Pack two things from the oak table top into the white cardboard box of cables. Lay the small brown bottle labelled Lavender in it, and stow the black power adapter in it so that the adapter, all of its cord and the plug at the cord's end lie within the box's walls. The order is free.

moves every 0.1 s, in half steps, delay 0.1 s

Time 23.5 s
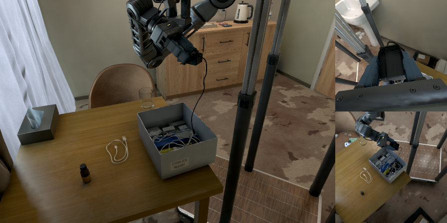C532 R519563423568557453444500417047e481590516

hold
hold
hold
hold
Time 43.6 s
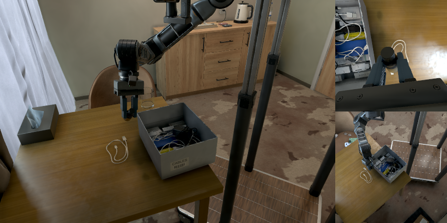C532 R466618425493596473412481456027e480589525

R560506553532480514500e488484499
R555512549532482514500e489486494
R553520545533482513500e490488490
R549530542533482513500e485482486
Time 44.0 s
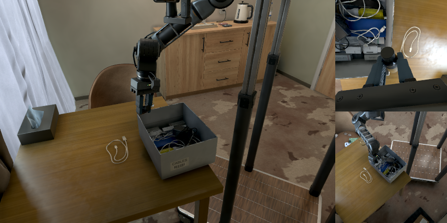C532 R477620435485599493421484441027e478586526

R543538540532480514500e475464483
R538552536532480514500e477470477
R531562531530482513500e490490470
R522572524529484512500e503506467
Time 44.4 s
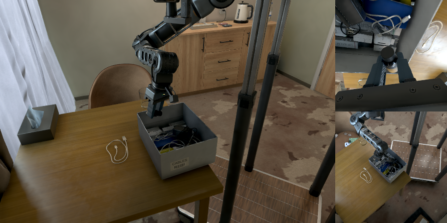C532 R485630443475596513432492427027e474580522

R514576518526486512500e508510466
R510560510518490509500e509510472
R506536505511492506500e506508482
R503514502e502504494
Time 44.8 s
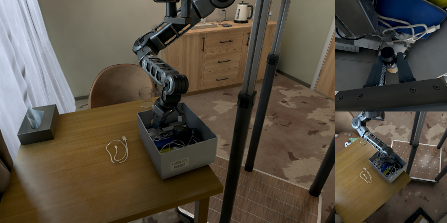C532 R488645447466591526439500421027e475582515

Re500500497
R503496500
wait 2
R502502501
R502506501
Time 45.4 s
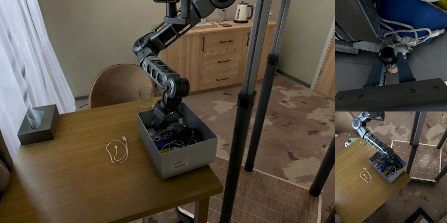C532 R488646447465590526440500420027e475582514

R503508500
R503508500
R503508500
R502508501
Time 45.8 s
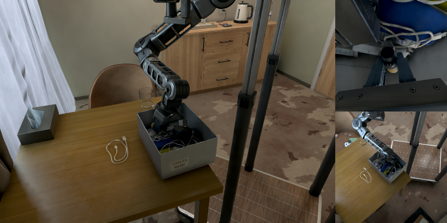C532 R488648447466590526440500420027e476583514

R502508501
R502508501
R503508500
R503496500
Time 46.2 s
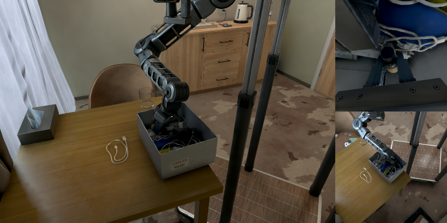C532 R488650447466590526440500420027e477584514

hold
hold
hold
hold
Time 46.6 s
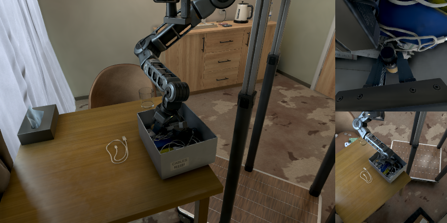C532 R488650447466590526440500420027e477584514

hold
R502496501500500500516
hold
hold
R503498500
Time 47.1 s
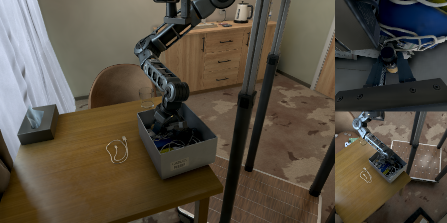C532 R488650447466590526440500420028e477584515

hold
hold
R503492500
R503482500
